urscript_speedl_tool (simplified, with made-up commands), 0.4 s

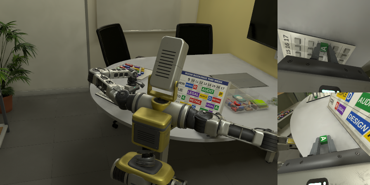R 407 878 1321, -68 42 60, 66 0 75, 23. L -18 869 1663, 0 100 0, -67 0 -74, 23. Base. Camera 896, 2 44 90, 100 -4 0

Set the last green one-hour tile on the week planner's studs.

right: speedl(in_tool([0.000, 0.000, 0.000, 0.00, 0.00, 0.00]), a=5)
right: rq_move(173)
left: speedl(in_tool([0.000, 0.000, 0.000, 0.00, 0.00, 0.00]), a=5)
left: rq_move(178)
set_base([0.000, 0.000, 0.000])
